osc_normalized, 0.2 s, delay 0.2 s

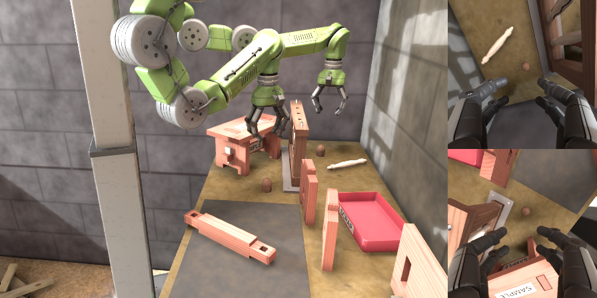R 324 -80 181, 2 1 -100, -99 -11 -2, 49, tips 18 -33 146, 18 32 146, -18 32 147, -18 -32 147. L 628 91 181, 0 0 -100, -77 64 0, 49, tips 18 32 147, 18 -33 147, -18 -32 147, -18 31 147. Base. Camera -31 -977 534, 22 90 -39, 97 -25 -2

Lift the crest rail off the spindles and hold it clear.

[0.245, -0.052, 0.088, 0.000, 0.007, -0.262, 0.23, 0.000, 0.000, 0.000, 0.000, 0.000, 0.000, 0.000, 0.000, 0.000, 0.000, 0.000, 0.000, -0.238, 0.093, 0.091, -0.017, 0.005, 0.157, 0.22, 0.000, 0.000, 0.000, 0.000, 0.000, 0.000, 0.000, 0.000, 0.000, 0.000, 0.000, 0.000, 0.000, 0.000, 0.000]
